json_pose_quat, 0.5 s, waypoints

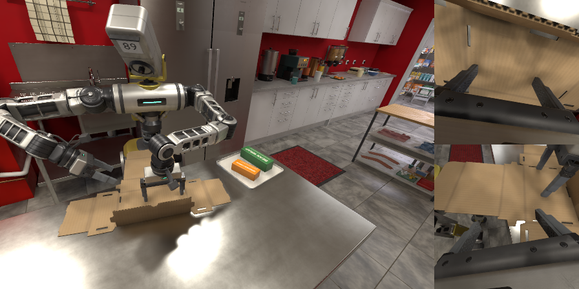R 321 -184 1021, 4 77 -64, 97 13 22, 110. L 441 -22 986, -14 1 -99, -6 -100 0, 110. Base. Camera 979 -97 1495, -78 38 -49, 39 92 8
{"right": {"position": [0.321, -0.184, 1.021], "rotation": [0.244, -0.561, -0.711, -0.348], "gripper": 0.110}, "left": {"position": [0.441, -0.022, 0.986], "rotation": [0.002, -0.997, 0.029, 0.069], "gripper": 0.110}, "base": [0.000, 0.000, 0.000]}

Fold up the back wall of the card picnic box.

{"right": {"position": [0.296, -0.138, 0.977], "rotation": [0.199, -0.488, -0.764, -0.373]}, "left": {"position": [0.442, -0.021, 0.977], "rotation": [0.002, -0.997, 0.023, 0.071]}}
